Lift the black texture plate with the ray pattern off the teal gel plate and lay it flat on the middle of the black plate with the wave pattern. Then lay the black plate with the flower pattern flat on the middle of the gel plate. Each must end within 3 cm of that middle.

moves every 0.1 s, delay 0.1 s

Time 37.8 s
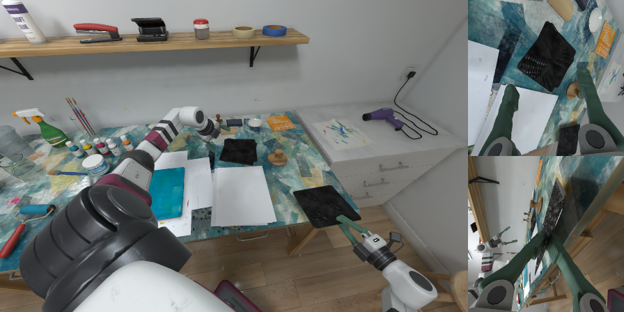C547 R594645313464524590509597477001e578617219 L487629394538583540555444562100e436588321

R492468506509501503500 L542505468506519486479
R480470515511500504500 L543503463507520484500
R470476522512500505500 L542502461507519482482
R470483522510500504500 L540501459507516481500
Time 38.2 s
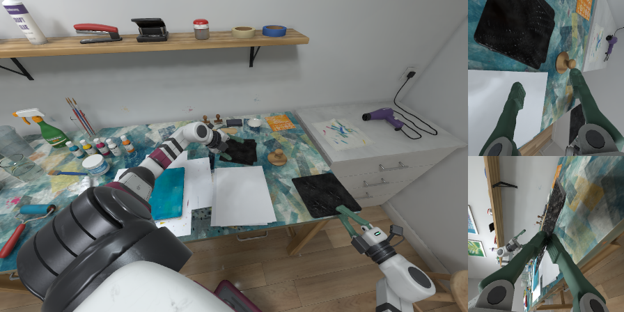C547 R588633318464510593504600491001e574618219 L505631380565568533556427540076e435597314

R478489516507500502500 L539499457508514480479
R489494508504500501500 L537497454508513479500
R497499501 L536497454508511479479
L535497455509508480500
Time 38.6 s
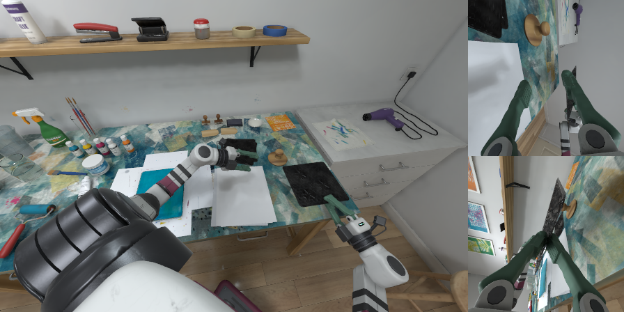C547 R580629323464500593500600500001e567619224 L522631361588542524537409520049e439609301

L535498455508506481500
L536499456507505483500
L535500459507505486500
L529499467506504489500
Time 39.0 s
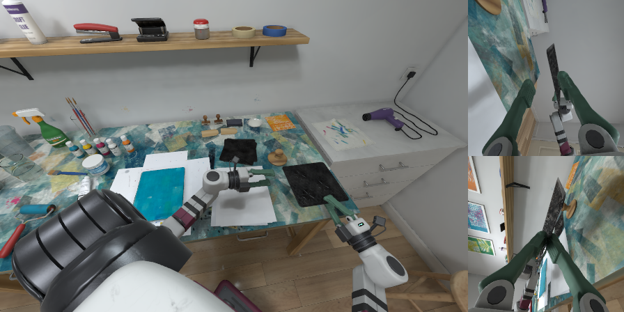C547 R580629323464500593500600500001e566619224 L538630342597514520513401506040e451621283

L521499477504503493500
L511499488502502496500
hold
hold
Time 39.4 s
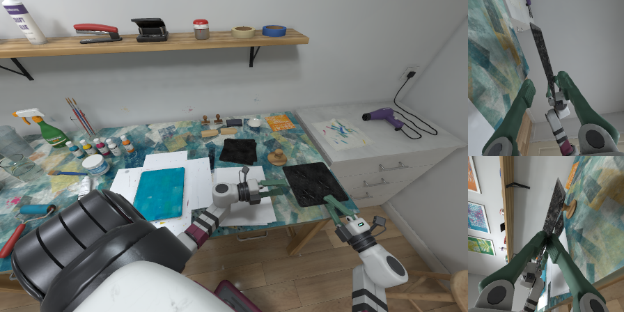C547 R580629323464500593500600500001e566619224 L546630333598503517503400500040e461623274

hold
L506500501
L513501502
L520501503
